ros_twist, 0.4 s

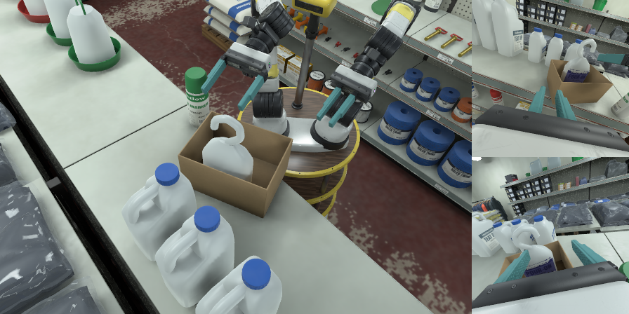R 524 -289 1501, 83 -46 -33, -49 -87 -1, 100. L 514 -21 1440, 73 -55 -41, -60 -80 0, 26. Camera 1190 -211 2075, -64 -4 -77, -8 100 1

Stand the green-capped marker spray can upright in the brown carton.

right_twist: {linear: {x: -0.230, y: -0.060, z: -0.001}, angular: {x: 0.19, y: 0.29, z: -0.41}}
right_gripper: {position: 0.100}
left_twist: {linear: {x: 0.000, y: 0.000, z: 0.000}, angular: {x: 0.00, y: 0.00, z: 0.00}}
left_gripper: {position: 0.026}
